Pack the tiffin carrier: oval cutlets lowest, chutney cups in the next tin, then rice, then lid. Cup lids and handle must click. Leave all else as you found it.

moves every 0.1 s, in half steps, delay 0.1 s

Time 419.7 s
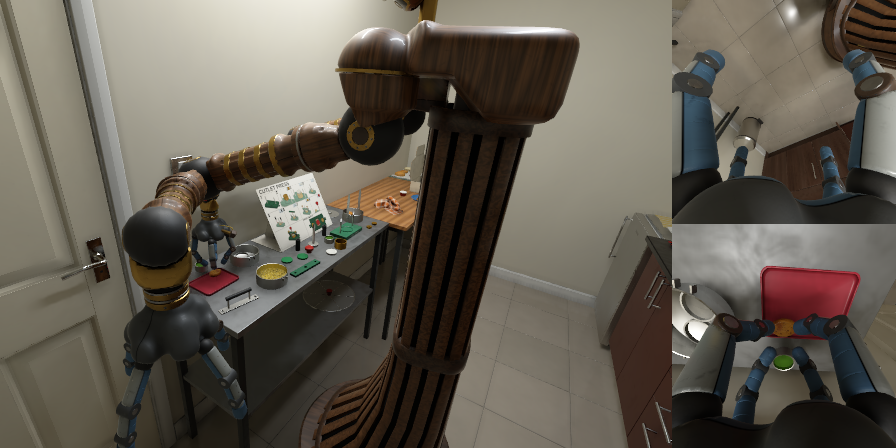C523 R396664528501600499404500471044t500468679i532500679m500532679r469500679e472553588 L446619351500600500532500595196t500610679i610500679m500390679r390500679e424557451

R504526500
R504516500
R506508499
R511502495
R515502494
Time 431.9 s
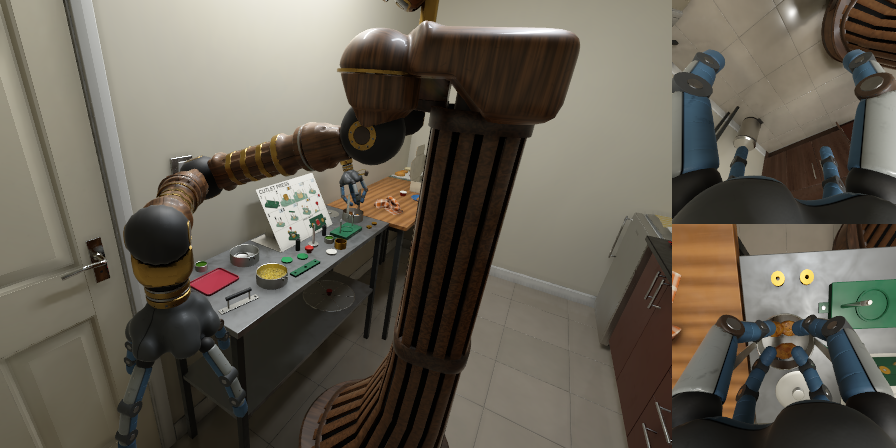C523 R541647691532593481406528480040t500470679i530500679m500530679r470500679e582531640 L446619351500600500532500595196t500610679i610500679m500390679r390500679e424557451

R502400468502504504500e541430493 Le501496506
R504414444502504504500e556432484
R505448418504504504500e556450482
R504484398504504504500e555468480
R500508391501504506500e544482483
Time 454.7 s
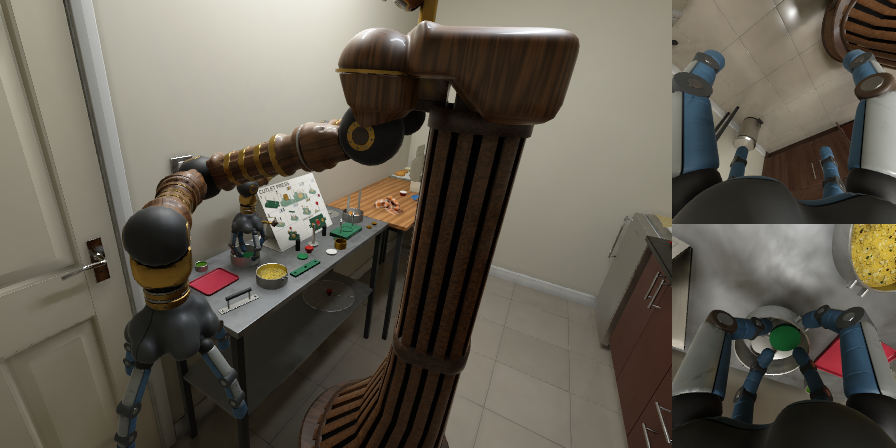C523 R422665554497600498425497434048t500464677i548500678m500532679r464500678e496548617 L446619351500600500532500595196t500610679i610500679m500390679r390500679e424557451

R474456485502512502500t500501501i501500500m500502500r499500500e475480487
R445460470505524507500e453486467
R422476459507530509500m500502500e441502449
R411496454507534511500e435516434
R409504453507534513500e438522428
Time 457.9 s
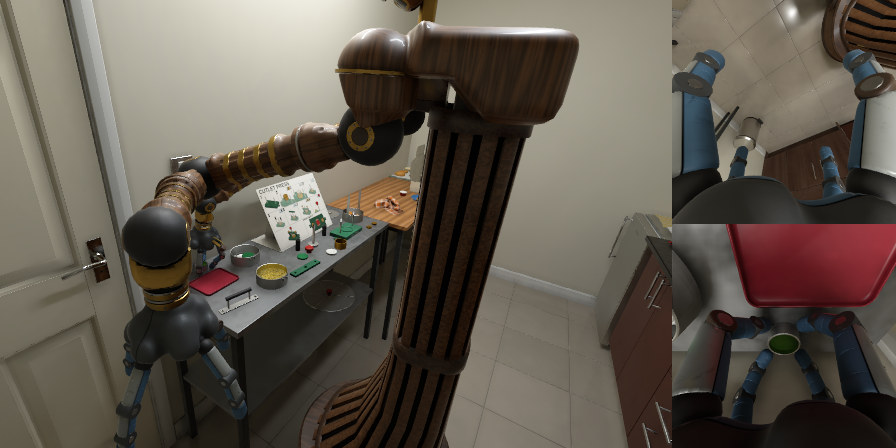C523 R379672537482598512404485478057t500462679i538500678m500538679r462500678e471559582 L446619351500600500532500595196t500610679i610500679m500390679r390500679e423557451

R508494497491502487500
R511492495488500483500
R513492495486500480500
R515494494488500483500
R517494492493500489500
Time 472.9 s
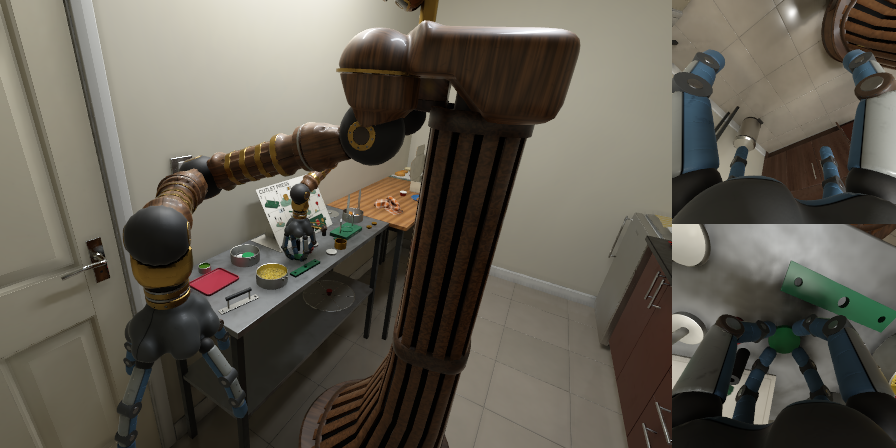C523 R473674571500600500413500450041t500471678i530500678m500532679r469500679e533547635 L446619351500600500532500595196t500610679i610500679m500390679r390500679e424557452

R502462498e495472506
R502466498e496478504
R502478498
hold
R500496500
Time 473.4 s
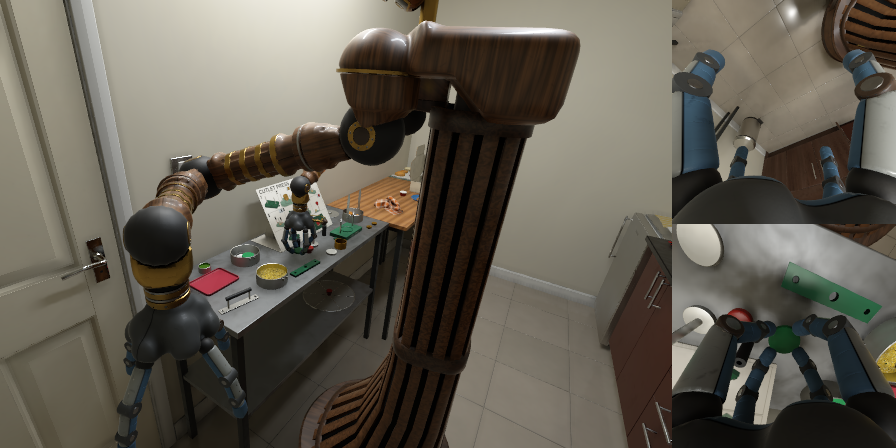C523 R473666571500600500413500450041t500471678i530500678m500532679r469500679e533541637 L446619351500600500532500595196t500610679i610500679m500390679r390500679e424557452

hold
hold
R490496485
R473490469500504500500
R451484452500508500500
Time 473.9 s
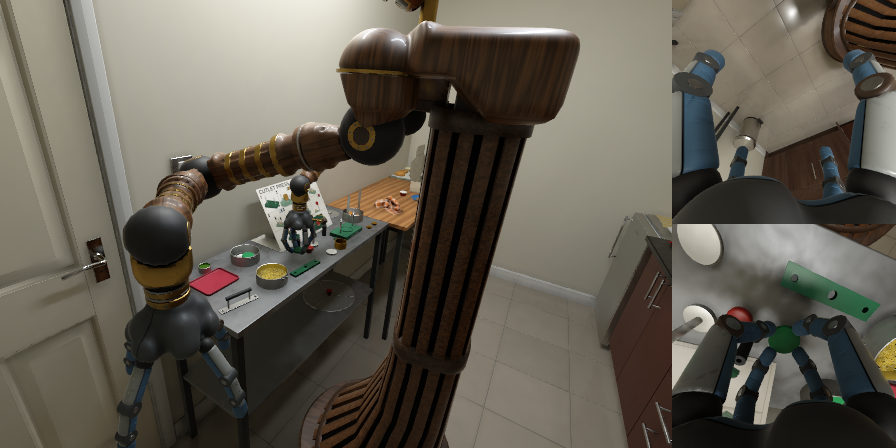C523 R471665569500600500413500450041t500471678i530500678m500532679r469500679e529542635 L446619351500600500532500595196t500610679i610500679m500390679r390500679e424557452

R433482438500508500500
R419480436502508500500e412518460
R412480446502510502500e414512458
R409482451500510502500e422512457
R408482457500508502500e427510455
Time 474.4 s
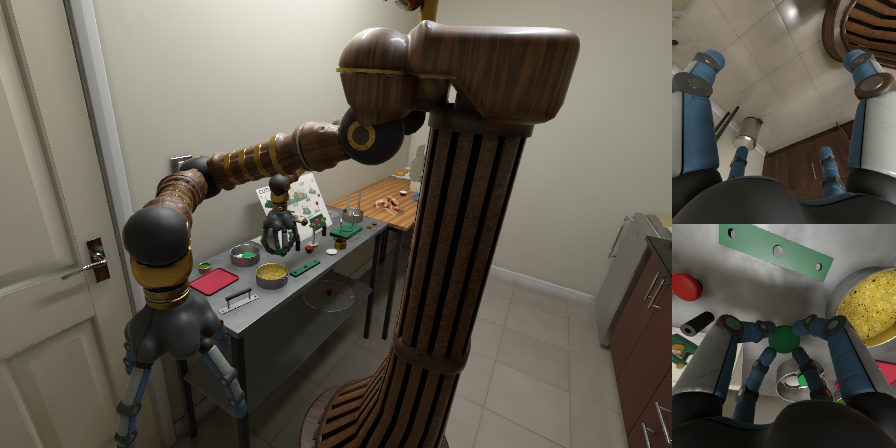C523 R452661555500600501409501458041t500471678i530500678m500532679r469500679e512546628 L446619351500600500532500595196t500610679i610500679m500390679r390500679e424557452

R406480461500508502500e427506451
R406480461500510502500e429504450
R406482461500510502500
R406482463500508502500
R403482467500508502500
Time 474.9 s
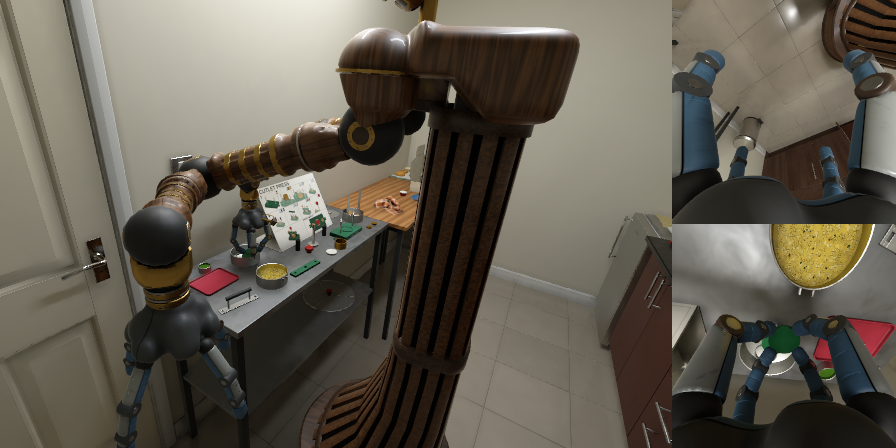C523 R425656544501600500406501466041t500471678i530500678m500532679r469500679e492547614 L446619351500600500532500595196t500610679i610500679m500390679r390500679e424557452

R402482473500510502500e435498436
R402482477500510502500e439496435
R402482479500508504500e441500431
R411486484500508504500e447498434
R423488489500508502500e457500439
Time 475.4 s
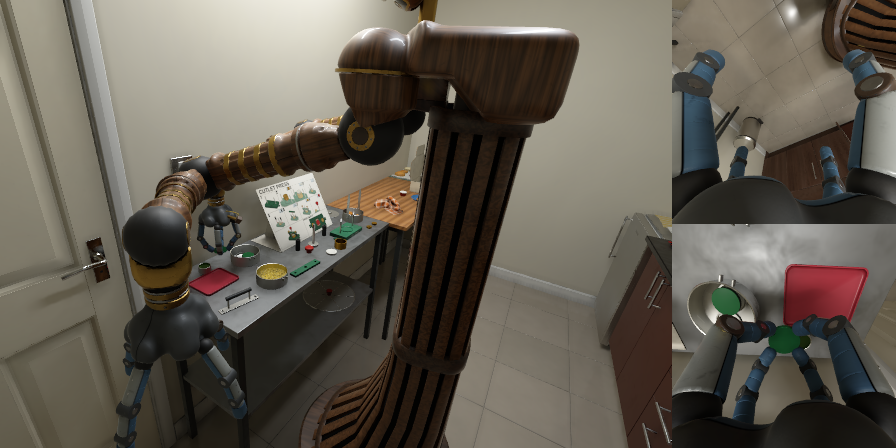C523 R397651536501600500403501474041t500471678i530500678m500532679r469500679e475547596 L446619351500600500532500595196t500610679i610500679m500390679r390500679e424557451

R446490496
R470494499502502504500
R488494503
R500496502
Rt500510496m499484493
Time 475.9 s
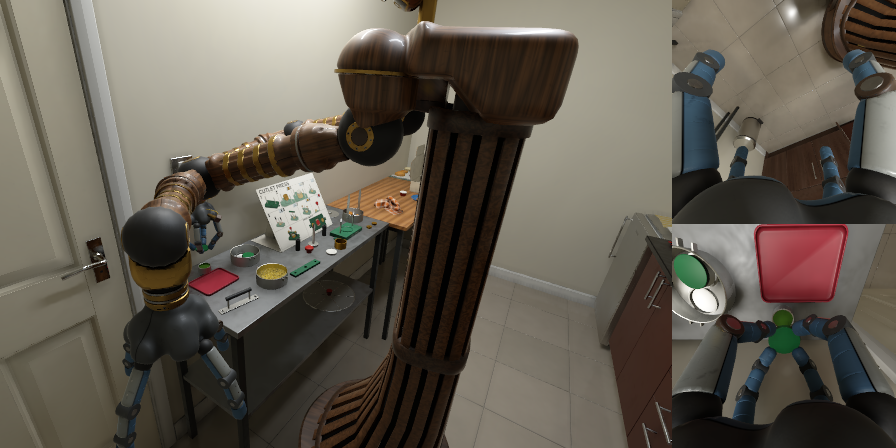C523 R383650534500600500402500478041t500471678i530500678m500532679r469500679e469547587 L446619351500600500532500595196t500610679i610500679m500390679r390500679e423557451

hold
R504500500500500500500
hold
R504498502
hold
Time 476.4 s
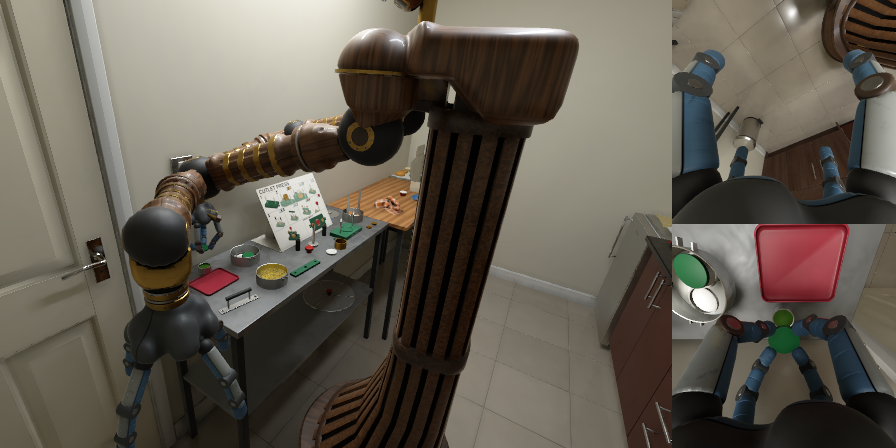C523 R384650534500600500402500478041t500470679i530500678m500532678r469500679e469547587 L446619351500600500532500595196t500610679i610500679m500390679r390500679e423557451

R504498502
hold
hold
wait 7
R502508502
R504524502
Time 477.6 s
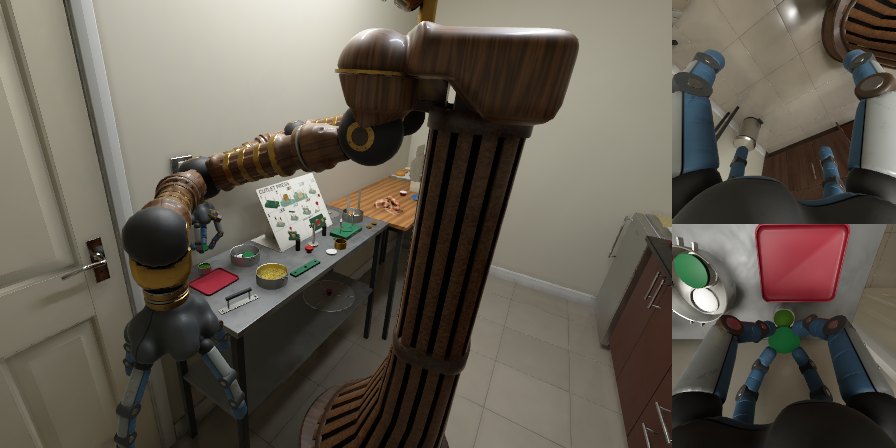C523 R384650534500600500402500478041t500470679i530500678m500532678r469500679e469547587 L446619351500600500532500595196t500610679i610500679m500390679r390500679e423557451

R504544500
R504558502
R504556500500500500500e495530471
R504542500
R502526500
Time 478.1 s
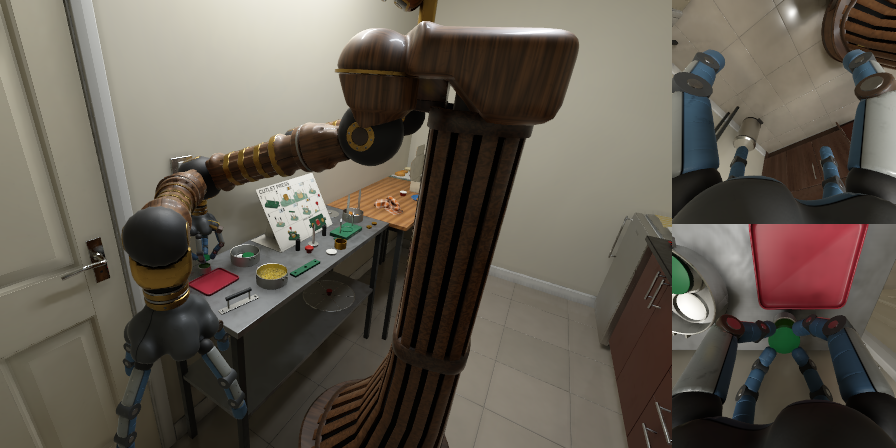C523 R384662535500600500402501478041t500470679i530500678m500532678r469500679e469554583 L446619351500600500532500595196t500610679i610500679m500390679r390500679e424557451

R504516502
R504506502
hold
hold
hold
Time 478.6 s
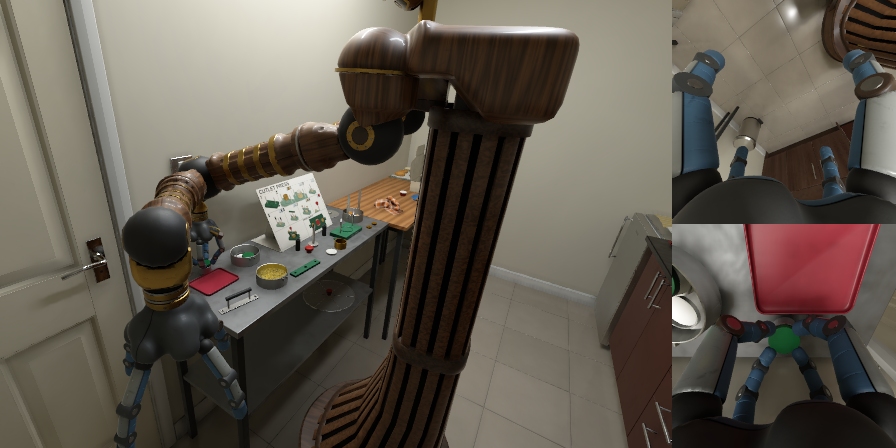C523 R384667535500600500402500478041t500470679i530500678m500532678r469500679e469556581 L446619351500600500532500595196t500610679i610500679m500390679r390500679e424557451

R502500500t500514493i480500490m499478489r522500489
R502502500500502500500t500516493i478500489m499476488r524500488
R502504500
R502506500500500500500
R504510500t500516492
R504514500
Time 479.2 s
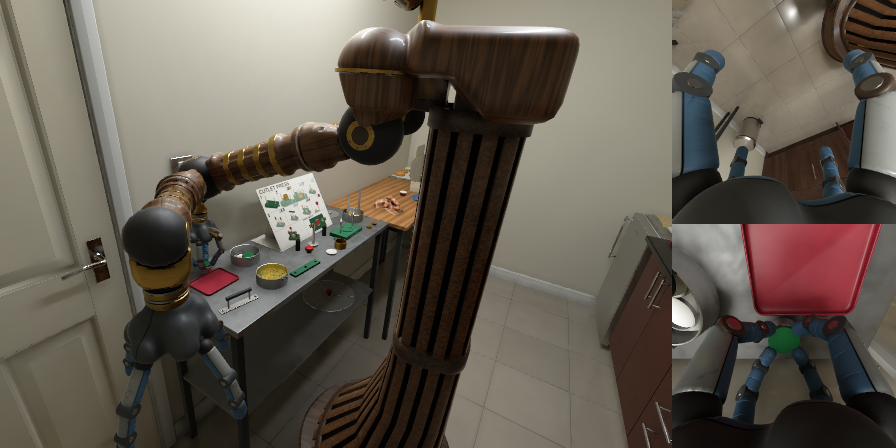C523 R384668535500600500402500479041t500471679i530500678m500531678r469500679e469557580 L446619351500600500532500595196t500610679i610500679m500390679r390500679e424557451

R504524500m500476488
R504532500
R504532500
hold
hold
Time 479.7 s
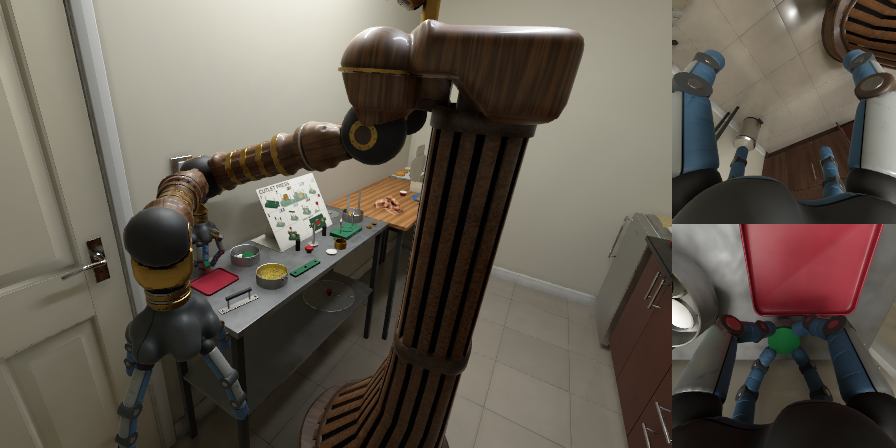C523 R384669535500600501402500479040t500470679i530499678m500531678r469500678e469558579 L446619351500600500532500595196t500610679i610500679m500390679r390500679e424557452

R504516500t500515493i480501491m500480491r521500490
R504502500t500514494i482501492m500482492r519501491
R504492500i483501492m500483492r518501492e498492504
R504482500t500513495i484501493m500483493r517500493e496486504
R506468501t500512495i484500493m500484493
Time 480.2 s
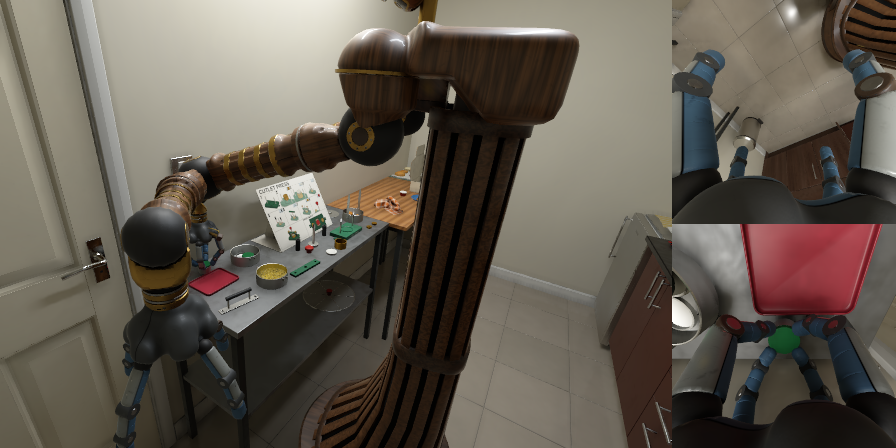C523 R383667535501600501402501479041t500471679i530500678m500531678r469500679e468556581 L445619351500600500532500595196t500610679i610500679m500390679r390500679e424557451

R506458501i485500493r516500493
R506466501
R502478500t500511495m500484493
R500490500
hold
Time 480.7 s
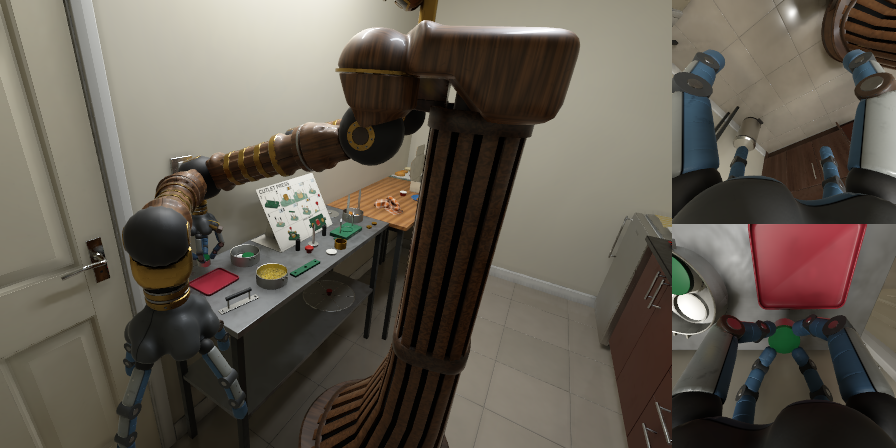C523 R384660534500600500402500479041t500471679i530500678m500532678r469500679e469553583 L446619351500600500532500595196t500610679i610500679m500390679r390500679e423557451

hold
R504498500i486500494
Ri503500500r497500500
hold
Ri507500502
Ri507500502r497500499
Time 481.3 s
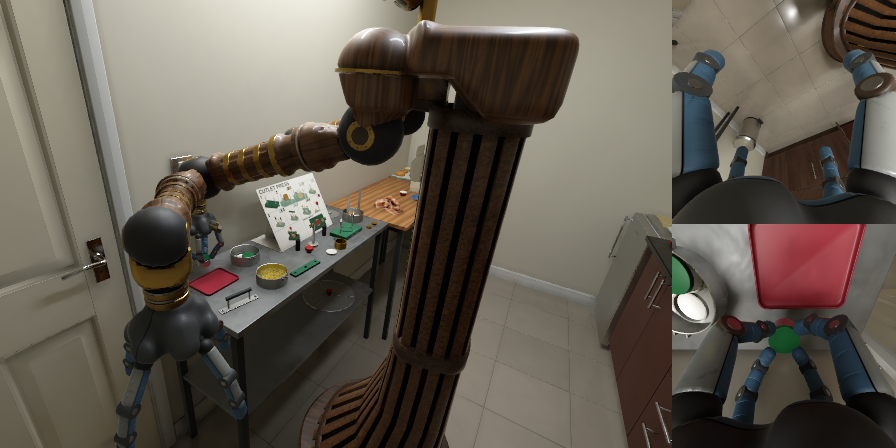C523 R384660535500600500402500479041t500471679i533500678m500532678r467500679e469553583 L446619351500600500532500595196t500610679i610500679m500390679r390500679e424557451

Ri507500502
Ri507500502r497500499
Ri507500502r497500500
Ri507500502r496500500
Ri507500501r496500500
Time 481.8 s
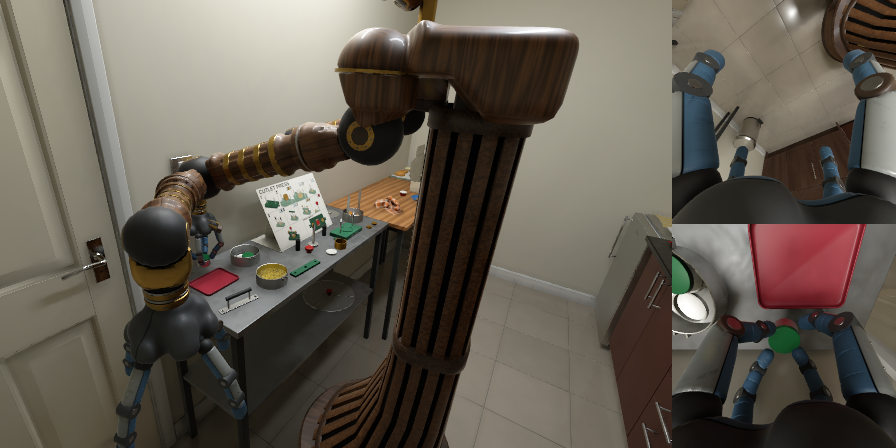C523 R384660534500600500402500479041t500471679i544500682m500532678r463500678e469553583 L446619351500600500532500595196t500610679i610500679m500390679r390500679e424557451

hold
hold
hold
R504478500i519500502r492500501
R506456505500498500500i519500502
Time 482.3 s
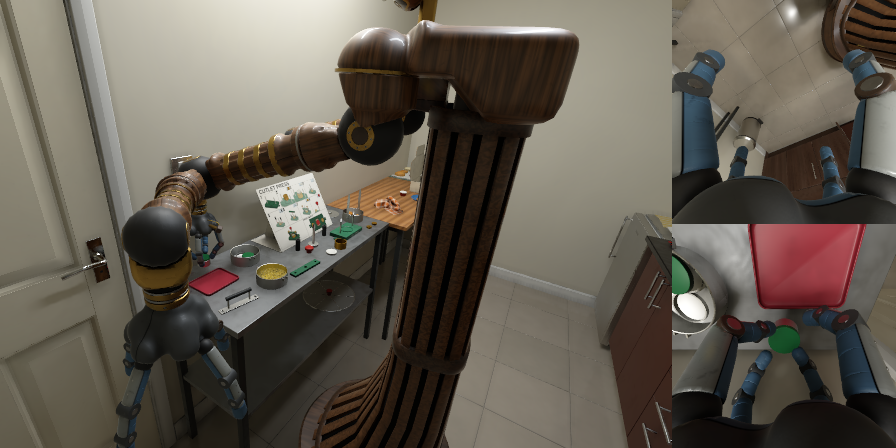C523 R384659534500600500402500479041t500471679i553500683m500532678r458500678e469552584 L446619351500600500532500595196t500610679i610500679m500390679r390500679e424557451

R518434518500490500500i520500501e505462531
R535428532500482500500i520500500e520458553
R554448554498474500500i520500499e536468569
R570482572498466498500i520500498e552484574
R576502579500464498500e562494573
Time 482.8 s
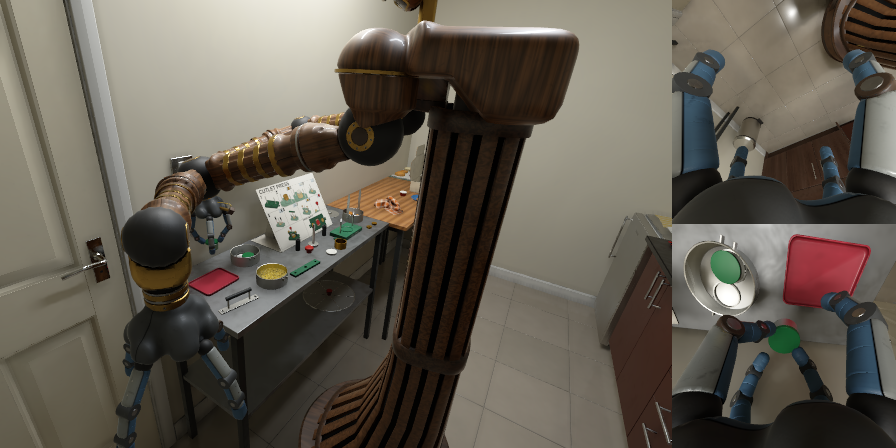C523 R392645543500600500407500463041t500471679i583500684m500532678r452500679e474544596 L446619351500600500532500595196t500610679i610500679m500390679r390500679e423557451

R576508577500466500500e563496568
R570508570498468498500e558496557
R560506559498472498500e551498546
R544504541500480498500e531496528
R525502525500488498500
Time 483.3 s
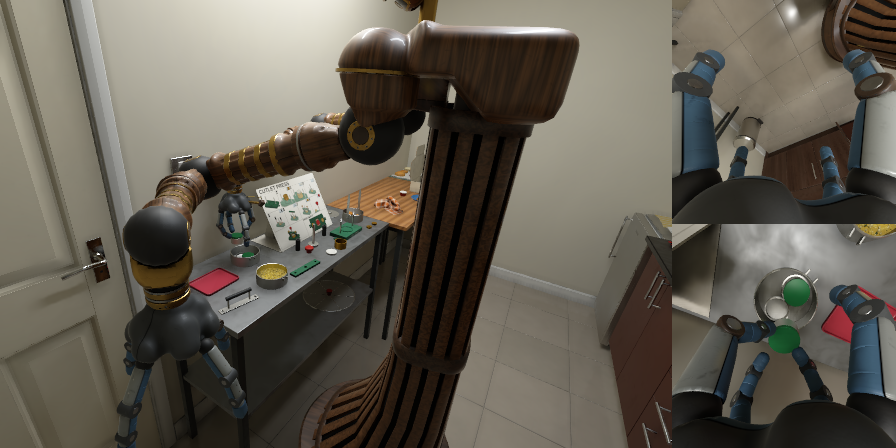C523 R411648563500600500423500436041t500471679i593500683m500532678r452500679e494541617 L446619351500600500532500595196t500610679i610500679m500390679r390500679e424557451

R511498511
hold
R502498498502500500500
hold
hold
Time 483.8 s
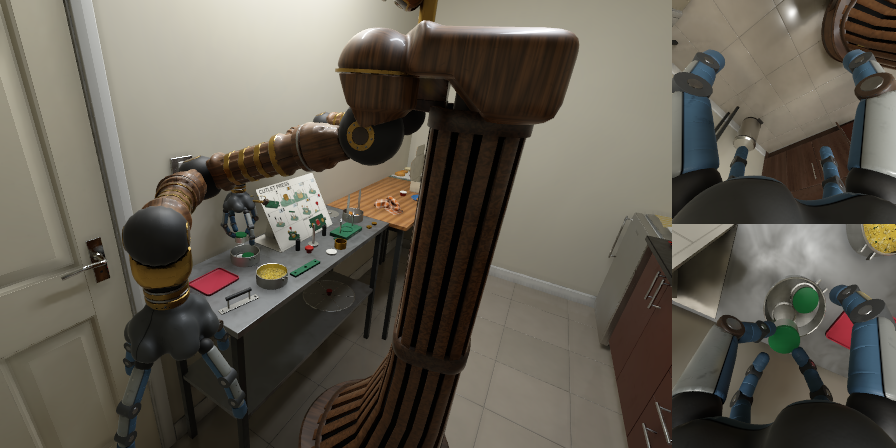C523 R413648565500600500425500434041t500471679i593500683m500532678r452500679e495541618 L446619351500600500532500595196t500610679i610500679m500390679r390500679e424557451

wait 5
R500498498
hold
hold
hold
R504510500
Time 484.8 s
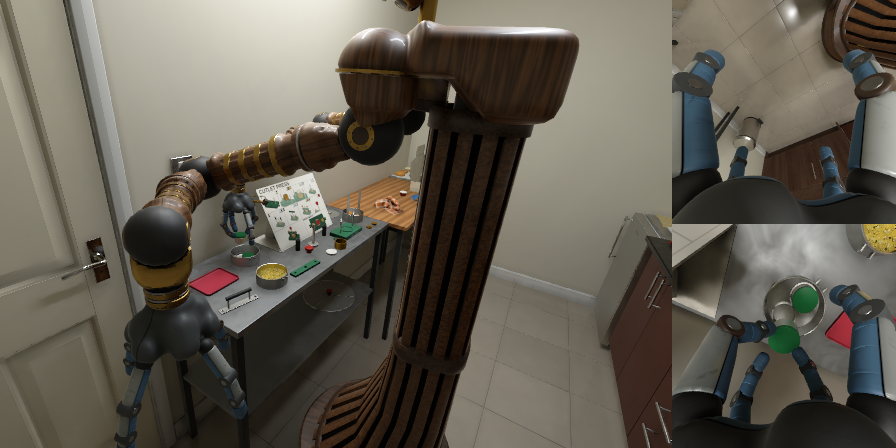C523 R412648564500600500425500434041t500471679i593500683m500532678r452500679e494541618 L446619351500600500532500595196t500610679i610500679m500390679r390500679e424557451

R504526500
R506544499500502502500
R506552499
R504546498e492526485
R502534498502500500500
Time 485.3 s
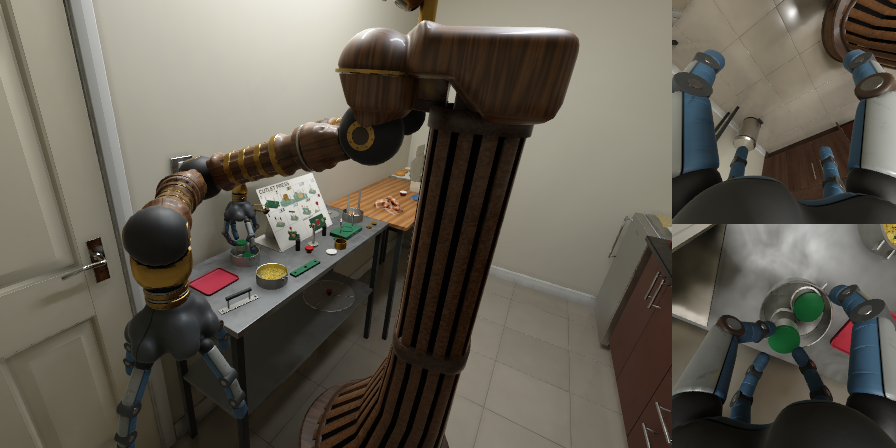C523 R413658564500600500424500435041t500471679i593500683m500532678r452500679e495547616 L446619351500600500532500595196t500610679i610500679m500390679r390500679e424557451

R502522500
R502514500
R502506500
Ri519500494
hold
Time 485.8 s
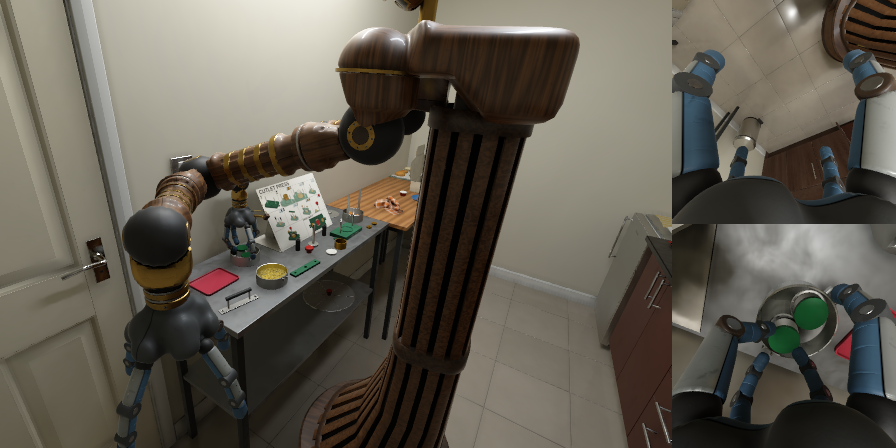C523 R413663564500600501424500435041t500471679i595500682m500532678r452500679e494550615 L446619351500600500532500595196t500610679i610500679m500390679r390500679e424557451

Ri518500494
Ri505500499
R502500500i498500501
R504502500i495500502
R504506498
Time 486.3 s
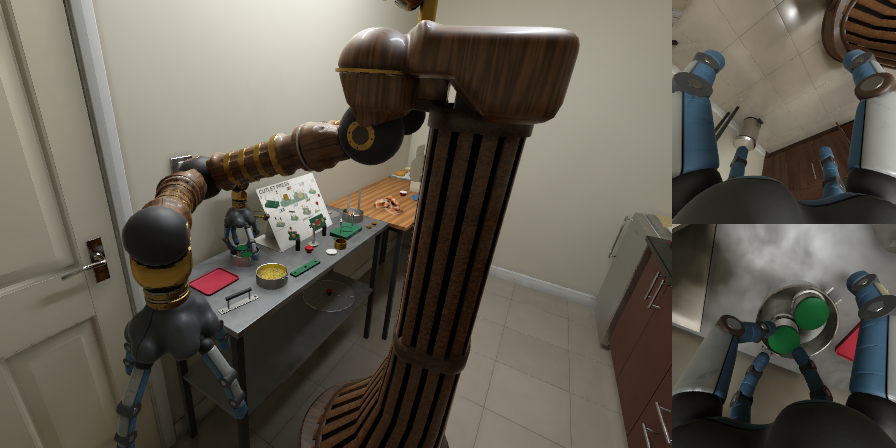C523 R413664564500600501424500435041t500471679i612500677m500532678r452500679e494550614 L446619351500600500532500595196t500610679i610500679m500390679r390500679e424557451

R502508498
hold
hold
Rt500493500m500503500
Rt500489500m500505500
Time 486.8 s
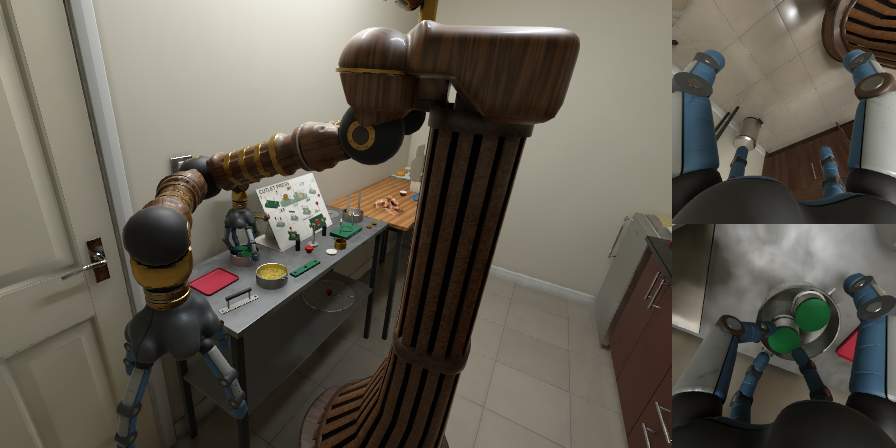C523 R413665565500600501424500435041t500470679i610500678m500531678r452500679e494550614 L446619351500600500532500595196t500610679i610500679m500390679r390500679e424557451

Rt500486499m500507500
Rt500495500
Rt500502501m501503501
Rt500508502m501502502
Rt500512501m500500502
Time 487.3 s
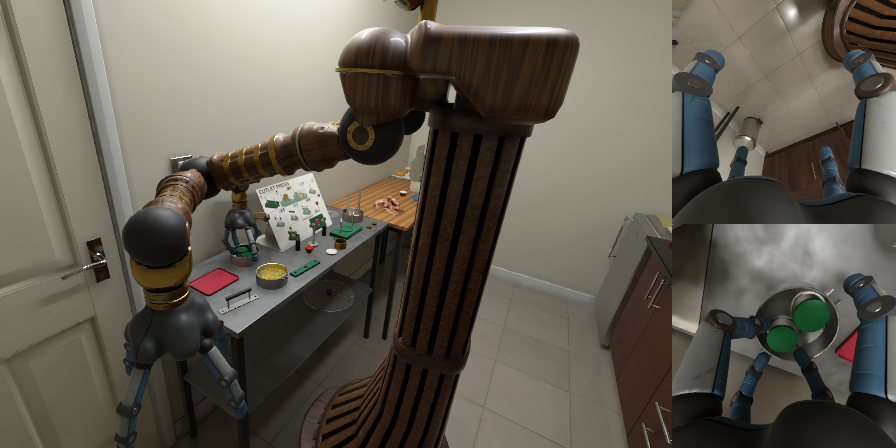C523 R413665564500600501424500435054t500462679i610500678m500536678r452500679e494551614 L446619351500600500532500595196t500610679i610500679m500390679r390500679e424557451

Rt500504500m500497502
Rt500498499m499496501
Rm498496500
Rt500497500m499499499
Rm500501499
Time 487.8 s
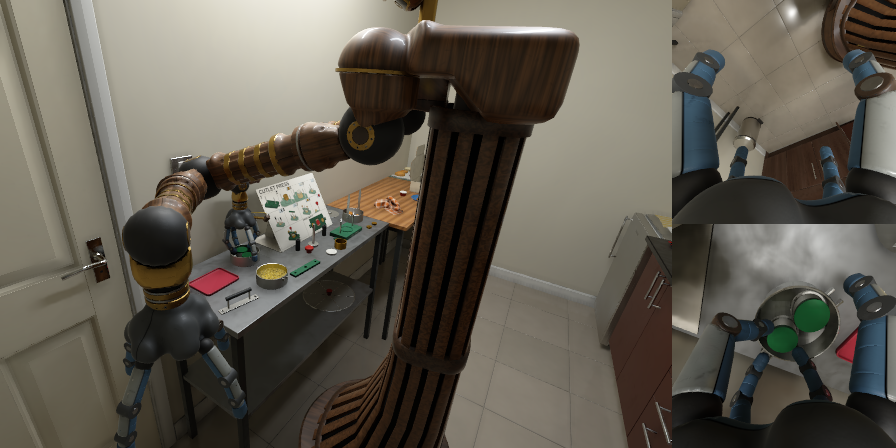C523 R413665564500600501424500435046t500467679i610500678m499532680r452500679e494551614 L446619351500600500532500595196t500610679i610500679m500390679r390500679e424557451

R502496500
R502482500
R502466500500504500500m500501500r499500500
R504464498500514500500m501501500
R504470496500524500500
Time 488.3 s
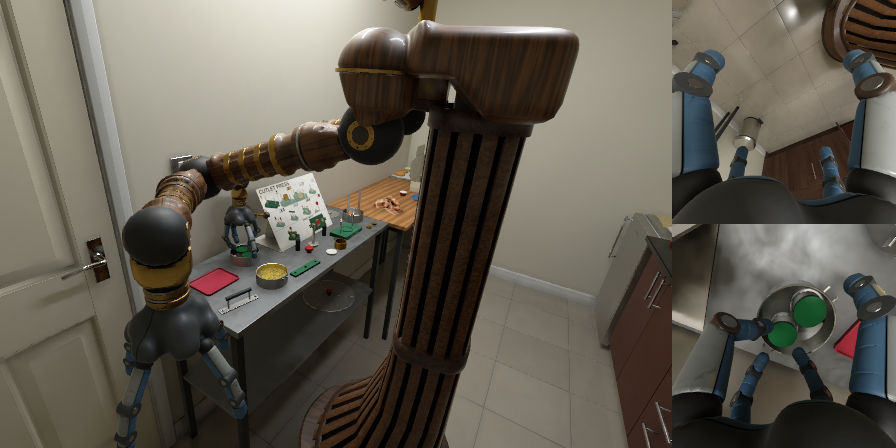C523 R413660564500600501422500437048t500466679i610500678m499533679r451500679e494549615 L446619351500600500532500595196t500610679i610500679m500390679r390500679e424557451

R504476496498532500500e500494502
R504482496498534500500m500501500
R504484496500534500500
R507486493500534500500
R509488491500534500500
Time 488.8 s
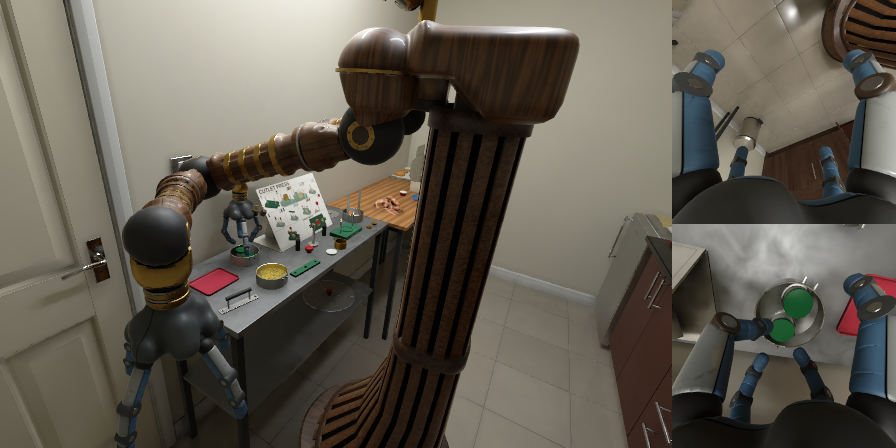C523 R414655563500600500407500464049t500466679i610500678m500535679r451500679e496547617 L446619351500600500532500595196t500610679i610500679m500390679r390500679e424557451

R511490491500534500500e502504500
R511490489500534500500e502504500
R509492489500532500500e500506498
R509494491498528500500e500508498
R509494493498524500500
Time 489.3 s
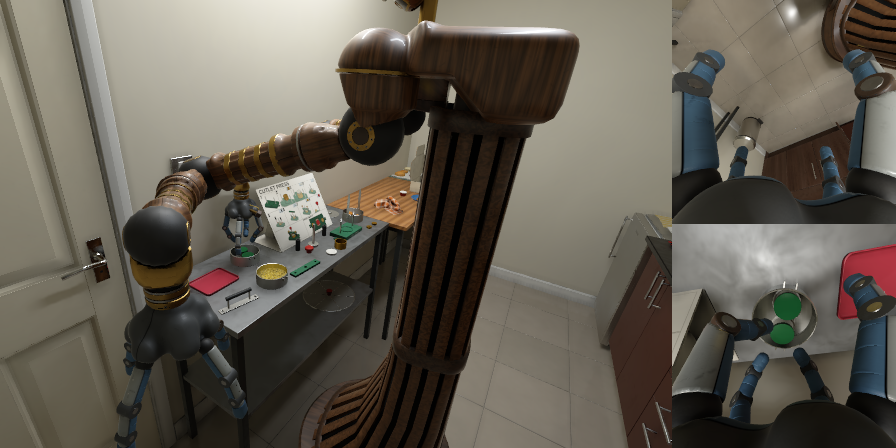C523 R416653560500600500400500498049t500466679i610500678m500535679r451500679e498549618 L446619351500600500532500595196t500610679i610500679m500390679r390500679e424557451

R507494495500518500500
R504496496500510500500
R504498496500504500500
hold
R502500500
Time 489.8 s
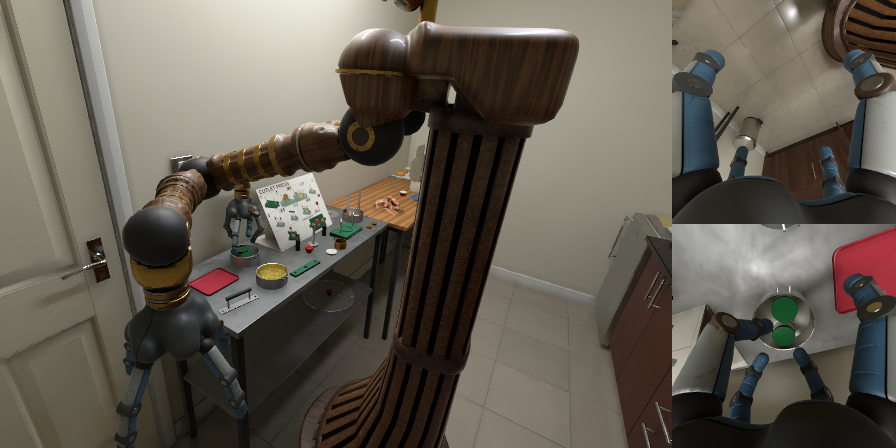C523 R417652559500600500400500507049t500466679i610500678m500535679r451500679e498550618 L446619351500600500532500595196t500610679i610500679m500390679r390500679e423557451

hold
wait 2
Rt500480500i445500501m500520500r494500500
R502502498t500474500i451500501m500526500r489500500
Rt500474500i470500498m500527500r484500500
R502502500t500480500i502500498m500522500r483500500
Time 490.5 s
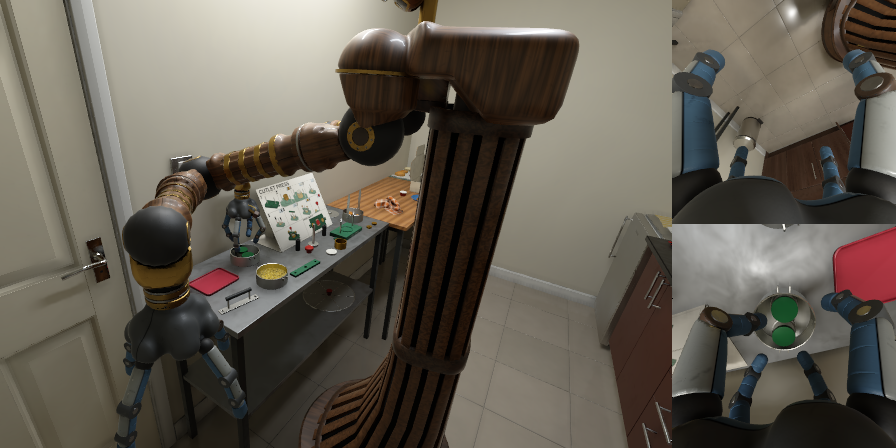C523 R417652559500600500400500507081t500449679i570500681m500550679r446500679e498550618 L446619351500600500532500595196t500610679i610500679m500390679r390500679e424557451

R502502500t500483500i513500499m500519500r482500500
R502502500r488500500
R502502500
hold
R502502498
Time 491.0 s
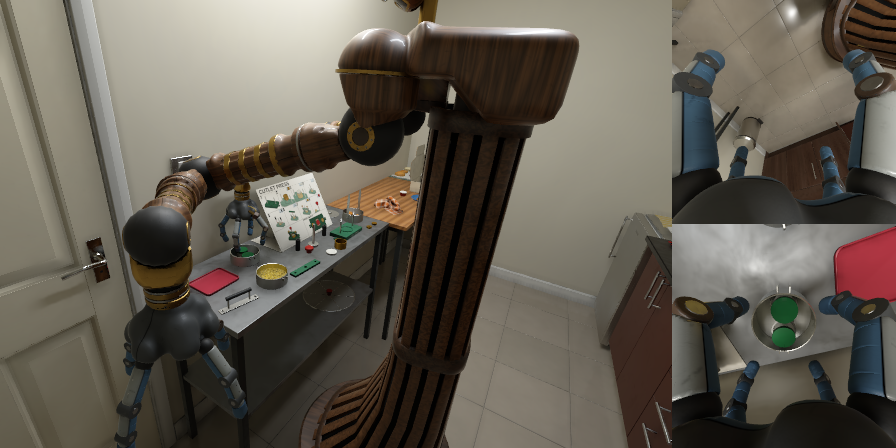C523 R417653560500600500400500507132t500424679i576500679m500576679r424500679e498551618 L446619351500600500532500595196t500610679i610500679m500390679r390500679e424557451

R502502498
R504502500
R504502500
R502502500
R502502500
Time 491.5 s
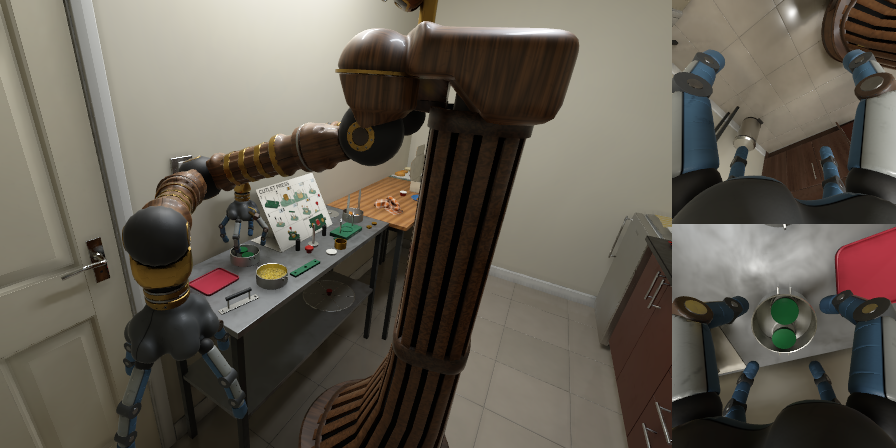C523 R417654560500600500400500507133t500424679i577500679m500576679r424500679e498551617 L446619351500600500532500595196t500610679i610500679m500390679r390500679e423557451

hold
R502506498
R502528500
R502550500e494526483
R502552500e492526483
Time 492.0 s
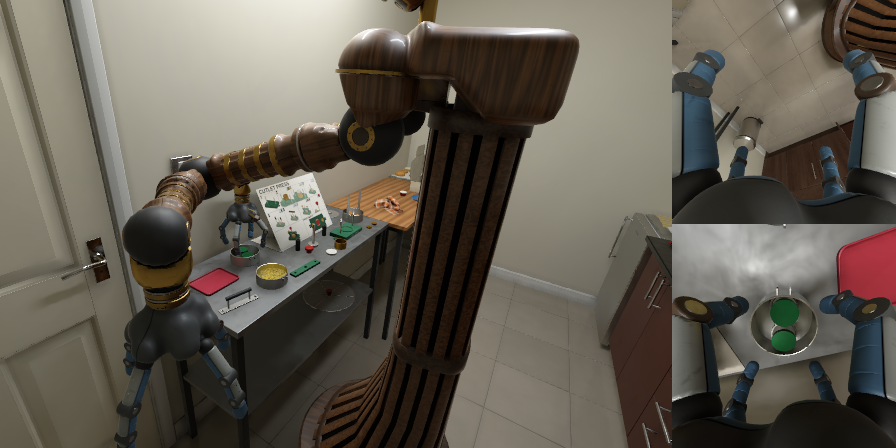C523 R417658560500600500400500507133t500424679i577500679m500576679r424500679e498553617 L446619351500600500532500595196t500610679i610500679m500390679r390500679e424557451

R500540498
R502526498
R502516498
hold
R502500500
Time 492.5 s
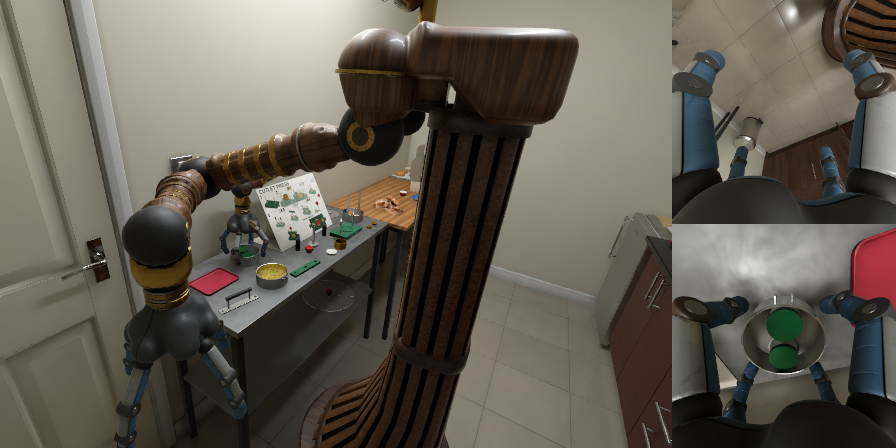C523 R417668559500600500400500507133t500424679i577500679m500576679r424500679e498559614 L446619351500600500532500595196t500610679i610500679m500390679r390500679e423557451

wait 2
Rt500504500i495500500m500496500r505500500
hold
Rt500504500i495500500m500496500r505500500
Rt500504500i495500500m500495500r505500500
Rt500505500i495500500m500495500r505500500
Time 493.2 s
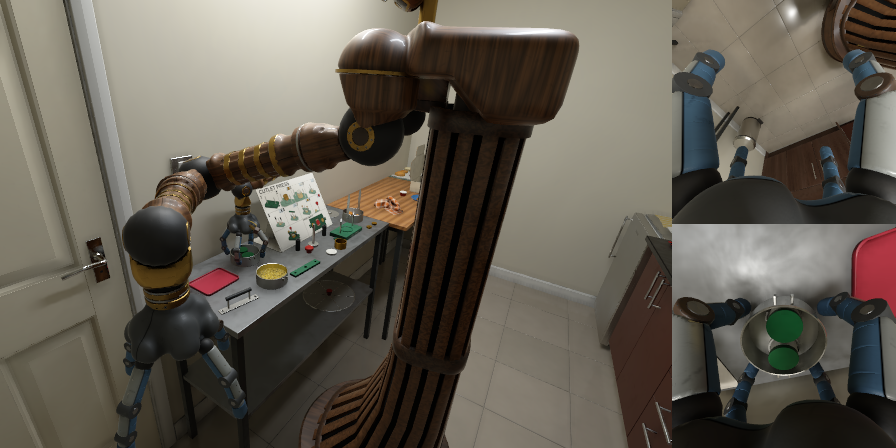C523 R417669559500600500400500507126t500428679i572500679m500573679r428500679e498559614 L446619351500600500532500595196t500610679i610500679m500390679r390500679e424557451

Rt500505500i495500500m500495500r505500500
Rt500505500i495500500m500495500r505500500
Rt500500499i499500500m500495500r500500499
Rt500502499i497500499m500497499r503500499
Rt500506499i492500499m500492499r509500499
Rt500510499i487500498m500488498r514500499
R502498500
hold
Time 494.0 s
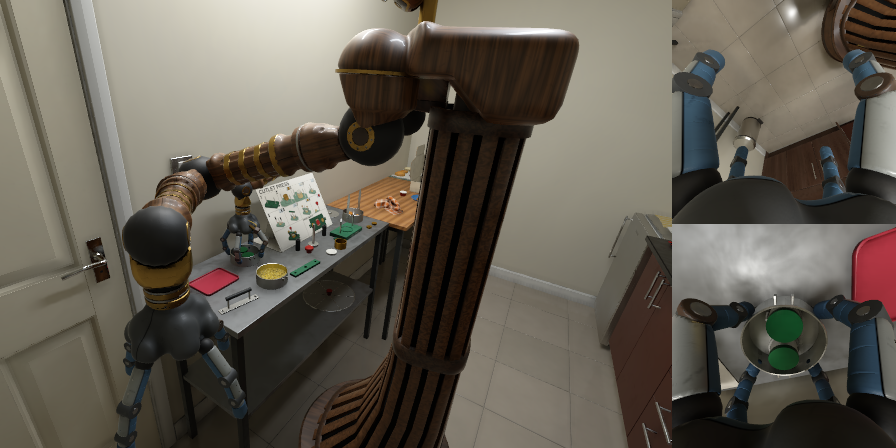C523 R417669560500600500400500507114t500433679i567500679m500567679r433500679e498559614 L446619351500600500532500595196t500610679i610500679m500390679r390500679e424557451

Ri487500499
hold
hold
R502490500
R502480500
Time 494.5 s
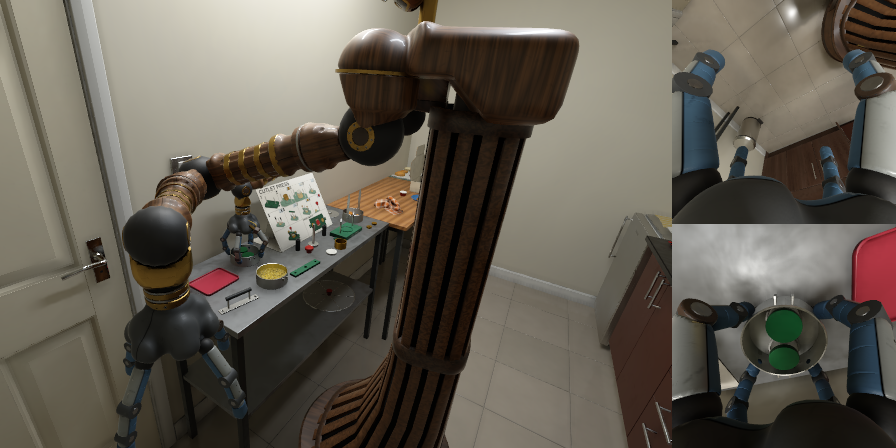C523 R417668560500600500400500507114t500433679i567500679m500567679r433500679e498559614 L446619351500600500532500595196t500610679i610500679m500390679r390500679e423557451

R502468500
R502460498
R502464498e494480503
R504476498e494484501
R502486498
